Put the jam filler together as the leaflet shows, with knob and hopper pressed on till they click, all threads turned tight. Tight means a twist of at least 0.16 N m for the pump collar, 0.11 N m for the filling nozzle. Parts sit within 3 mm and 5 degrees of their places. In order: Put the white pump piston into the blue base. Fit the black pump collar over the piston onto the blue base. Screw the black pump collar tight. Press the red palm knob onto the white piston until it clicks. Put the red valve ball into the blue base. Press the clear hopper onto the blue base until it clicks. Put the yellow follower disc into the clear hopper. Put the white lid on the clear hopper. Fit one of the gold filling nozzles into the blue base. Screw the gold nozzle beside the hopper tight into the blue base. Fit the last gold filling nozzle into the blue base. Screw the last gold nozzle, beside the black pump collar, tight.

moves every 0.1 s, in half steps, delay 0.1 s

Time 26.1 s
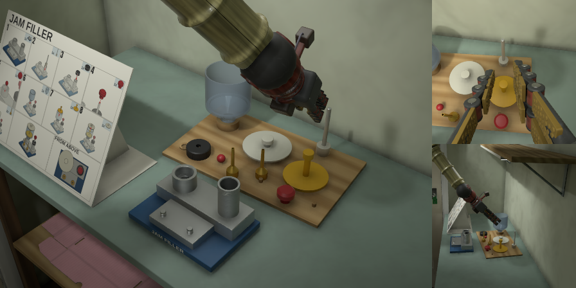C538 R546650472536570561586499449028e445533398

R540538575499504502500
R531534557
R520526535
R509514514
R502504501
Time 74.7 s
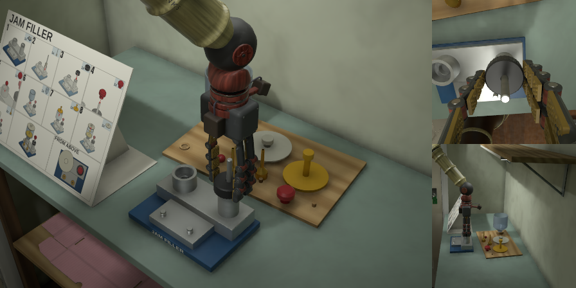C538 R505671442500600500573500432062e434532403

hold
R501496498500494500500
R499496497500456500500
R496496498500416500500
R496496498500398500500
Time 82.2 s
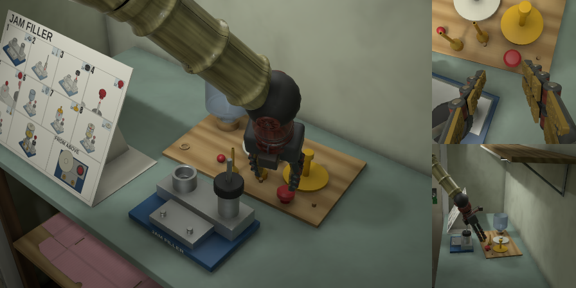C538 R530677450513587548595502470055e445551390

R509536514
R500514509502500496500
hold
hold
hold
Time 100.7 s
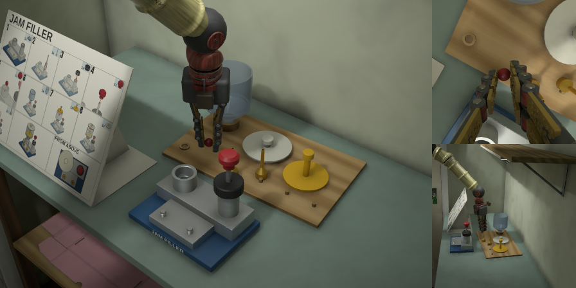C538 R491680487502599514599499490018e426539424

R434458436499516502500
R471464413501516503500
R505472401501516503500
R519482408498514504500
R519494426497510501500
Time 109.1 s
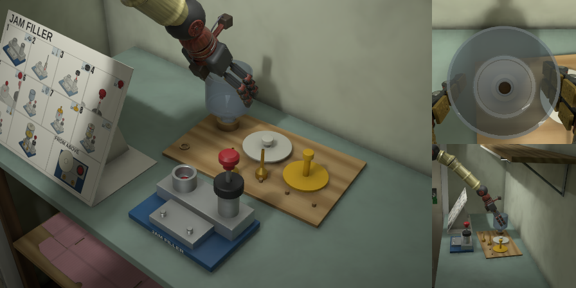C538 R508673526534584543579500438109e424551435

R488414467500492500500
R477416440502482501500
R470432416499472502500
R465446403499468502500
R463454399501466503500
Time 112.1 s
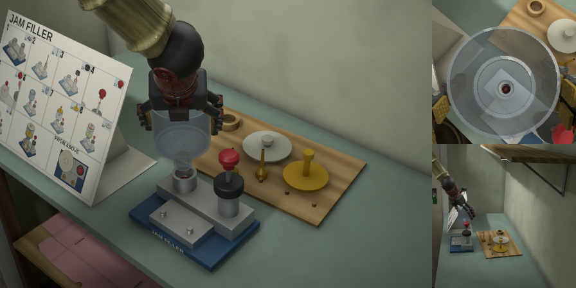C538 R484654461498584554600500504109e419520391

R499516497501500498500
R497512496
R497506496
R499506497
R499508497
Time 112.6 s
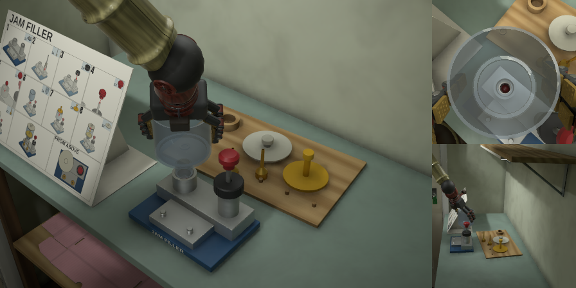C538 R484658461498584555600500504109e420523392

R499514497
R499516497
R498518499
R498518499
R497522496
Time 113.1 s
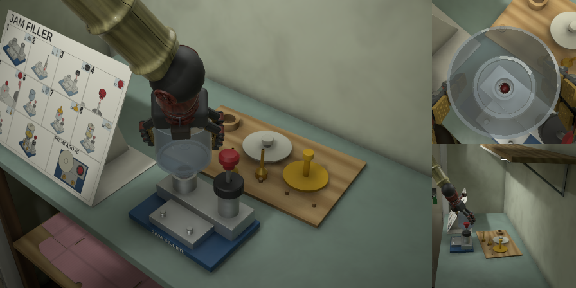C538 R484662461498584555600499504109e421526392

R497530496
R497536496
R497540496
hold
hold
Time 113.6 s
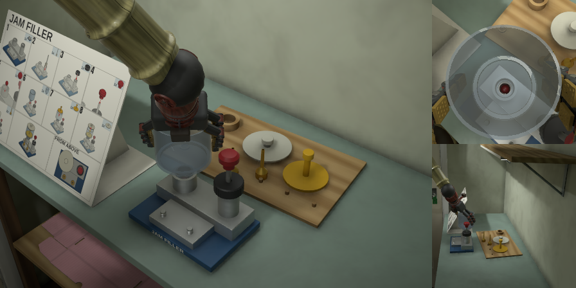C538 R484664461499583555600499503109e423528393

hold
hold
R498516495
R498506495
R498498495
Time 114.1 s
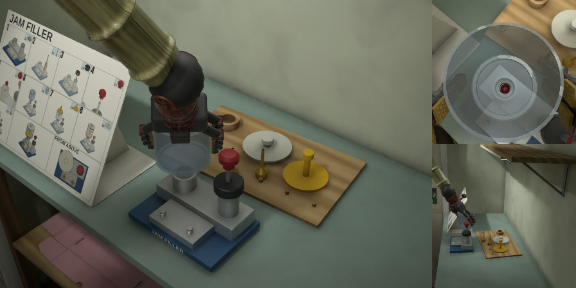C538 R484664461498583555600500503109e423528393

R498492495
R498490495
hold
hold
R498492495
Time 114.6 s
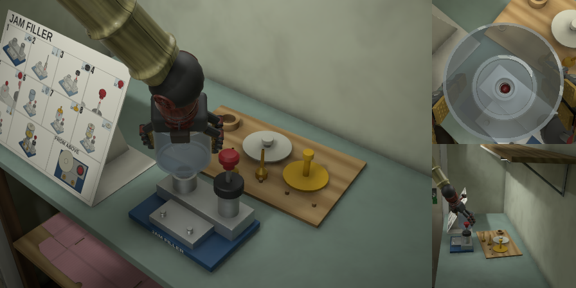C538 R484664461498584555600500503109e422527393

R498494495498498499519
hold
hold
hold
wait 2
Re496526500
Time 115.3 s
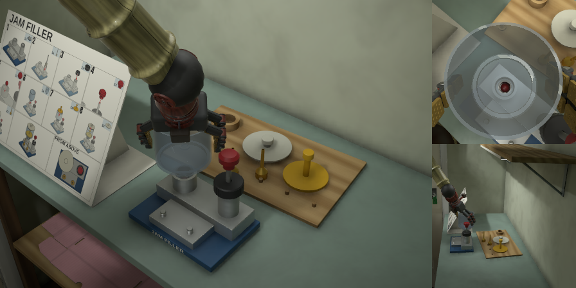C538 R484664461498584554600499504125e422526393

hold
R498494499
R498482499
R499464497
R499438497e486476493
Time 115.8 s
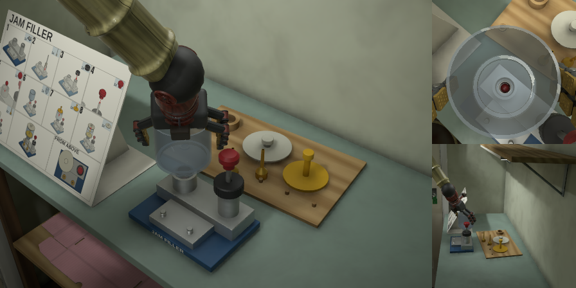C538 R484660461498584554600499504128e420525392

R499416497e477466488
R503402499
R513400500499504502460
R546428506496510503460
R583462514493516501460
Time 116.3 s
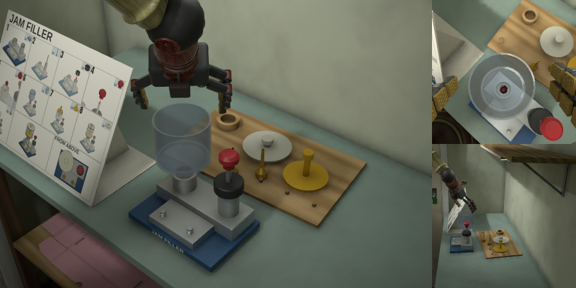C538 R488638461500585553600500500128e414513389

R603494518493522501500
R606508517491526500500
R602514513491528500500
R599516514492528498460
R597522513492528498460
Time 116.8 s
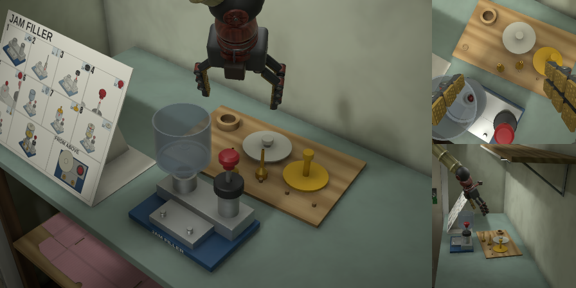C538 R514640466508589546598502480109e425520394

R596530515491528500460
R594542515491528500460
R586556516491528500460
R569570516491528500466
R551582515493526501500
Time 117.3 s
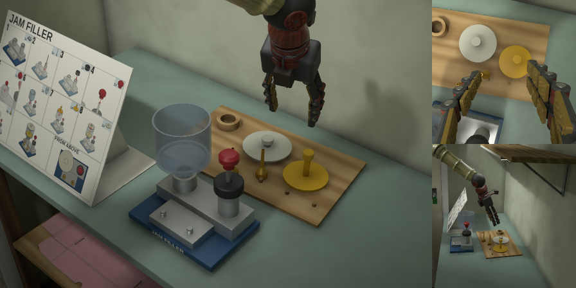C538 R540654471516593533589501454059e442544404

R532586512496520500500
R518580509496514500500
R508558506498508499500
R502536505
R499514502
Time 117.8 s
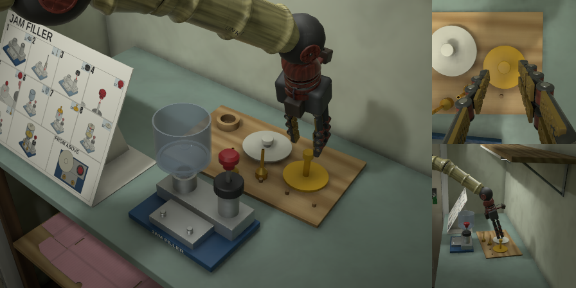C538 R546673474518594528583500445044e447563409

hold
hold
hold
hold
hold
R495496497
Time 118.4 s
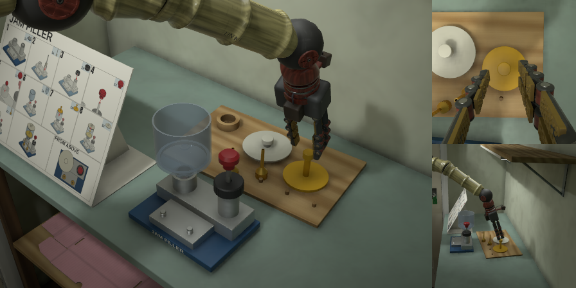C538 R546674474519594528583500445044e447564409

R495496497
hold
hold
R498508499
R501520503
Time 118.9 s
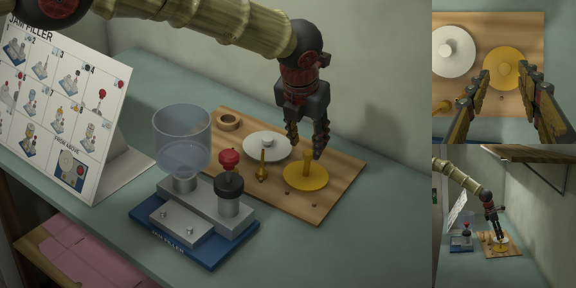C538 R546674474519594528583500445044e447565409

R502528505500502500500
R503528506
R502524505
R501516503
R498506499
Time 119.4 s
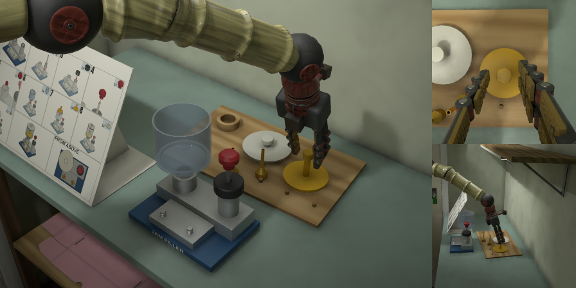C538 R547682476519594528583500444043e448573410

hold
R496494498
R496496498500500500473
hold
hold
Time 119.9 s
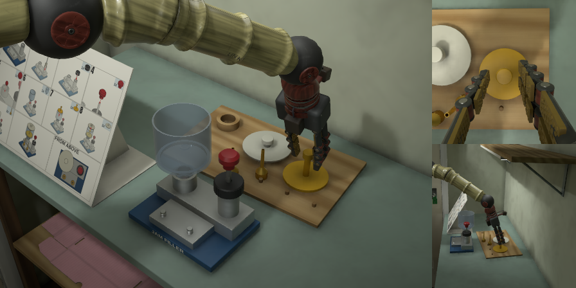C538 R547683476519594528583500444043e448574410

hold
hold
hold
hold
hold
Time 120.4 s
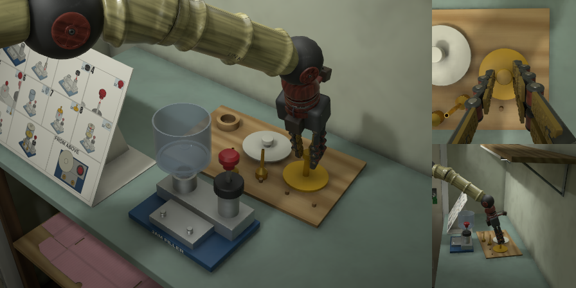C538 R547683476519594528583500444023e448574410

hold
hold
R496494498501500498493
R496494498501500498504
hold
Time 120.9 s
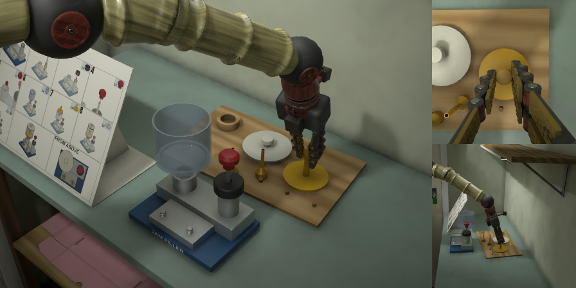C538 R547683476519594528583500444022e448574410

hold
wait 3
R496480495
R496460495
R496430495
R493410496
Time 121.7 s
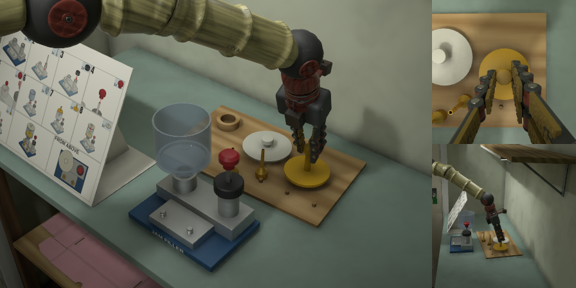C538 R547676476520594528583500444022e447567410

R491394495e496456500
R485390494499498502500e488454496
R476390490
R468390488
R456398481
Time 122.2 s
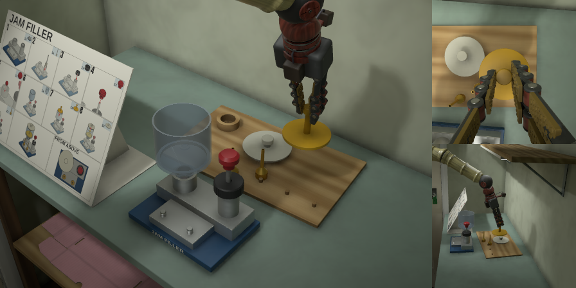C538 R544650474520594529583500445022e443550408

R444406477
R429420472
R416436467499498502500
R406450464
R402458462
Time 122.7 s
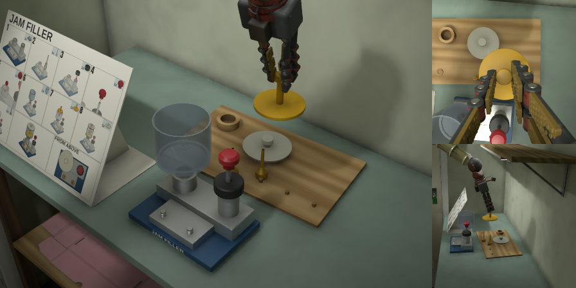C538 R526630468520594529583499445022e430522402

R400466459
R400470459
R399472460
R399476460
R397482459
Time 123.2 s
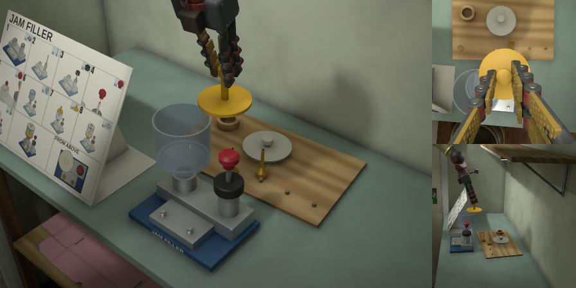C538 R498621457520594529584499445022e406499391

R399490460499498502500
R410510464
R425528470
R457536482
R485532490
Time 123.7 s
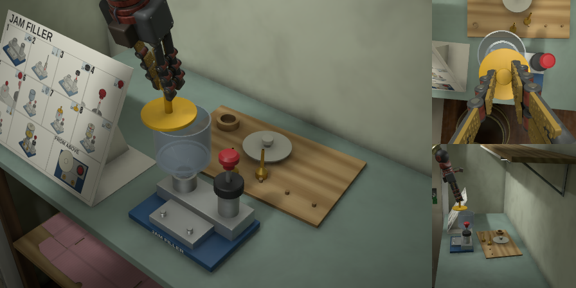C538 R477625449519594529584499446022e394493386

R500518496
hold
hold
hold
hold
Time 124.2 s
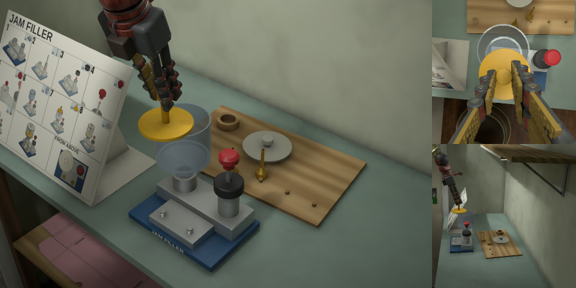C538 R477627449519594528584500446022e395494386

hold
hold
R502496496
R500496496
hold
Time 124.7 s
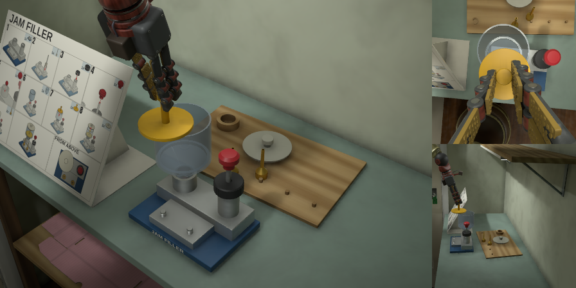C538 R477627449519594528584500446022e395494386

hold
R506496510
R516498524
R526500541501500503500
R529502547
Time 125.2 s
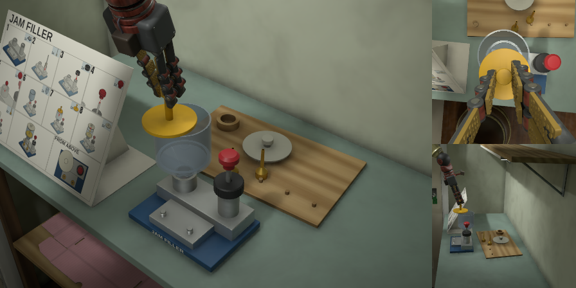C538 R480628454518594528584500446022e399496390

R523506534
R509514514
R500510500
R498506495
R498506495
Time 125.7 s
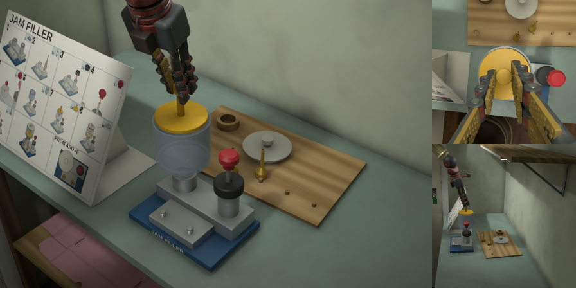C538 R483631459518594529584501446022e402499393

R499514497
R501526498
R499538497
R499544497
R497544496
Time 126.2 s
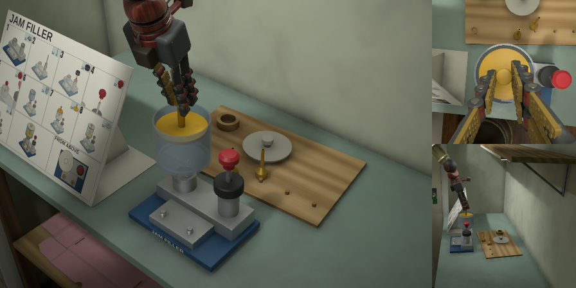C538 R483640460517594529584501446022e406504395

R498544495
R498542495
R499534497
R499522497
R497516496
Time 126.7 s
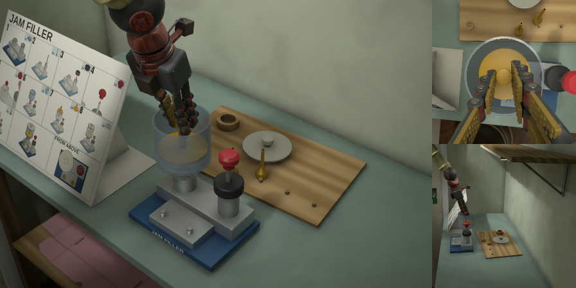C538 R483651459518594529584501446022e410510398

R497512496
R499506497e506518505
R499502497
hold
hold
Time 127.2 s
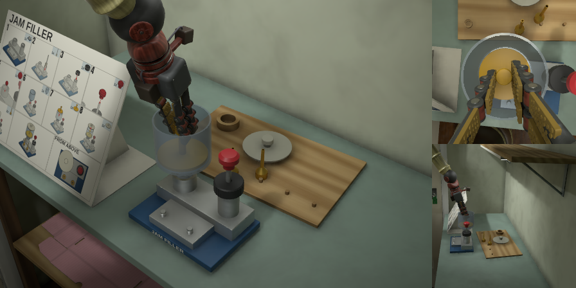C538 R483653459518594529584501446022e410512398

hold
hold
R500498496500500500510
R500498496500500500509
hold
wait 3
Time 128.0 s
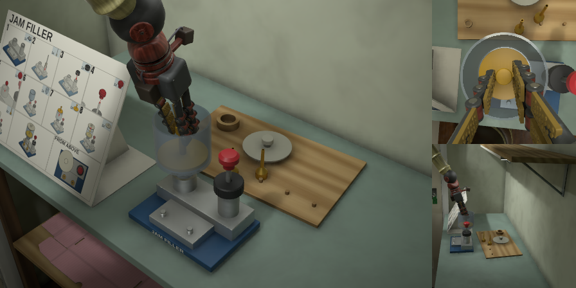C538 R483654459518594529584501446031e410512398

R499492497
R499480497
R499464497
R497440496
R502424501500500500516
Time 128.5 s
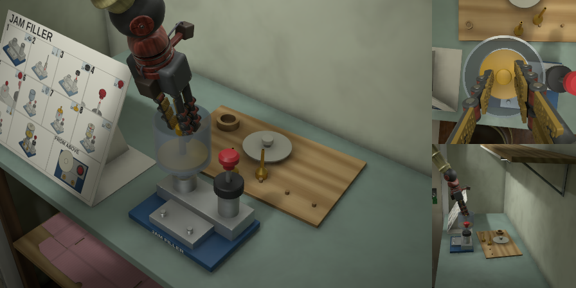C538 R483649459518594529584501446031e408508397

R524428519503502499500
R545454539504504497500
R563492556505508496500
R571524562506510497500
R570542564507510495500
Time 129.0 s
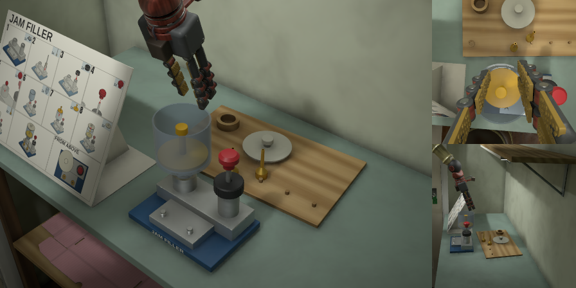C538 R493638469521593530582500442047e412510401

R567544562508510493500
R562544558509510491500
R560550554509512491500
R559558551508512493500
R554570547508510493500
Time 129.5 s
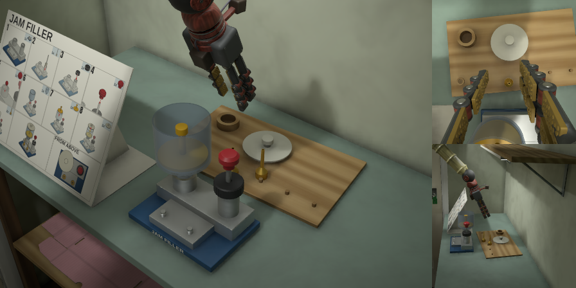C538 R511652486528590533576500435047e424529413

R547580540509510491500
R535586532507510490500
R524584524506508492500
R517576516505506494500
R513554509
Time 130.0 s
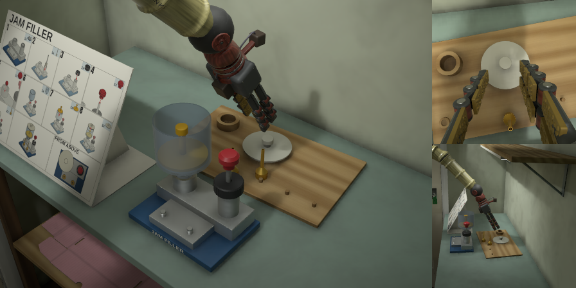C538 R522675495535587535570500429047e431550420

R509532505
R503514499
hold
hold
hold
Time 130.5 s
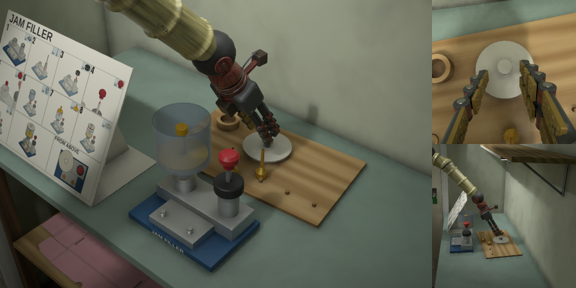C538 R524682497537586536570500428047e432555421

R505508503
R512518507500502500500
R515526510
R516526513
R511524508
